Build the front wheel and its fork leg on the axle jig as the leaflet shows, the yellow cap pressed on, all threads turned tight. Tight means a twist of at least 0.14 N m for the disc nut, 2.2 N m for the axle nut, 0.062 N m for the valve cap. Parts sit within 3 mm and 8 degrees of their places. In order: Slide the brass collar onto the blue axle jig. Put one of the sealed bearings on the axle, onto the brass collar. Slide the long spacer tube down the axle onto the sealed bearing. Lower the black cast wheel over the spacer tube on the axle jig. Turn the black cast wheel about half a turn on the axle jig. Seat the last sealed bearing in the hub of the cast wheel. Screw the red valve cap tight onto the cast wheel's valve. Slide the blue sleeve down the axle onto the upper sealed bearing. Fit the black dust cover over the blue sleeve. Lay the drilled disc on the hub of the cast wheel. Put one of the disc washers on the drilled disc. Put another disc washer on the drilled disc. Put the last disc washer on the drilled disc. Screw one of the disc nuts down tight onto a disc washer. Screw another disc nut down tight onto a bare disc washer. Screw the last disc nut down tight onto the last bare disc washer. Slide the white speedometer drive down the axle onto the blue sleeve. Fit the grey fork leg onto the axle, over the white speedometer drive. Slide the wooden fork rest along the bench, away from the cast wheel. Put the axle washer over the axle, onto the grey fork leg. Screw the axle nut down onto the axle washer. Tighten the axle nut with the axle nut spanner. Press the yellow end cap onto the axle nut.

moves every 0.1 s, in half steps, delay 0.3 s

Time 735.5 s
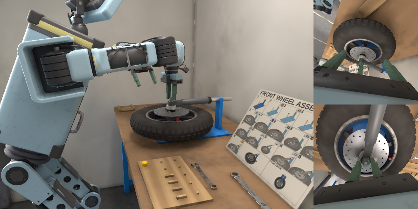C514 R516564529500600499570499429028e505505453 L486550559535586463572500569110e407516628

R500500500500500500472
hold
hold
hold
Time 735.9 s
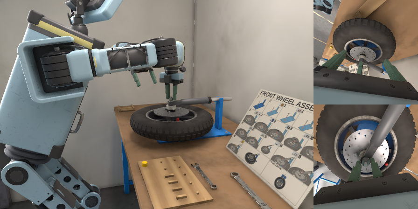C514 R516564529500600499582500443028e505506453 L486550559536586463572500569110e407516628

R500500500500508500500
R500500500500546500500e499492498
R500500500500584500500
R500500500500602500500e499492503
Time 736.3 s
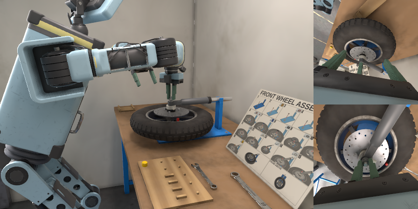C514 R516564529500600499581500442018e505506453 L486550559536586463572500569110e407516628

R500500500500604500500
R500500500500606500500e498488501
R500500500500606500500
R498500501500606500500e497486504
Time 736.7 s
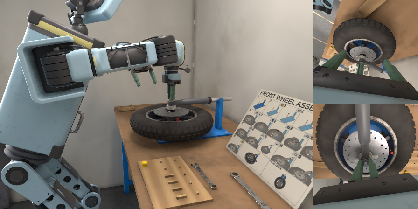C514 R516564529500600499532499405018e505504453 L486550559536586463572500569110e407516628

R499500503500606500500
R499500503500604500500
R499500503501604502500e497488504
R499500503501606502500
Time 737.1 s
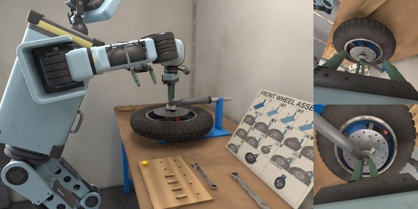C514 R516564529500600499453500412018e505502453 L486550559536586463572500569110e407515628

R499500503500606500500
R499500503500606500500e495484503
R500500504501606502500
R502500504501604502500e496488505
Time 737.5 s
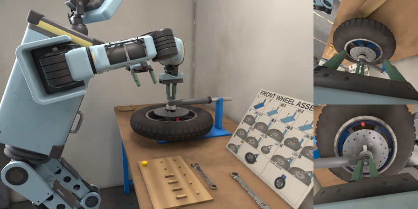C514 R516564529500600500404500472018e504499453 L486550559536586463572500569110e407516628

R502500504500604500500
R502500504500606500500e494484506
R502500504500606500500
R502500504500606500500e494484506
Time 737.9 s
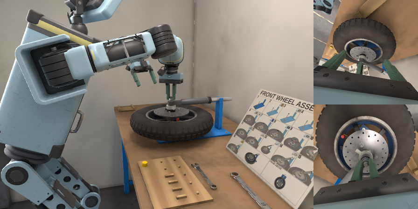C514 R516564529500600499413501550018e503497454 L486550559536586463572500569110e407515628

R502500504502606499500
R502500504500606500500e490480507 Le502498499
R501500502500606500500
R501500502500604500500e490480510
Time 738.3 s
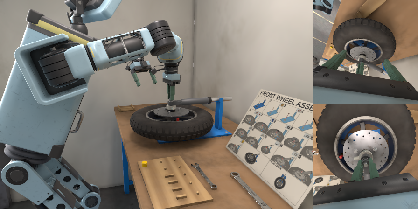C514 R516565529500600499476501597018e502493455 L486550559536586463572500569110e407515628

R501500502500604500500
R501500502500606500500
R501500502500598500500e489482513
R501500502499560498500
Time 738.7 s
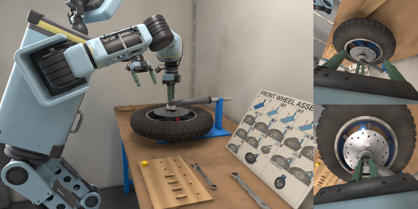C514 R516565529500600499553501585018e500489457 L486550559536586463572500569110e407515628

R501500502499520498500
R501500502500504500500
hold
R501500502500498500510
